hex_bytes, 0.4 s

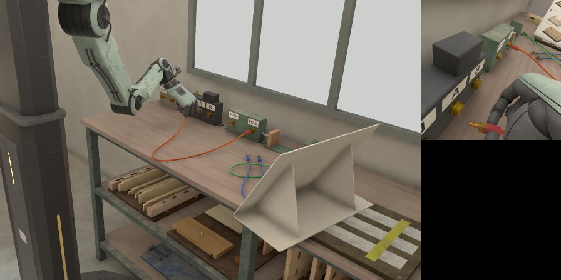R -64 658 1752, 14 96 26, 77 6 -64, 1, tips 20 41 128, 26 68 132, 8 55 75, -14 52 67. Base. Camera 694, 2 40 91, 100 -5 0

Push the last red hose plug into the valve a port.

8578098057778089DCFFF800800800800800800800800800800800800800800800
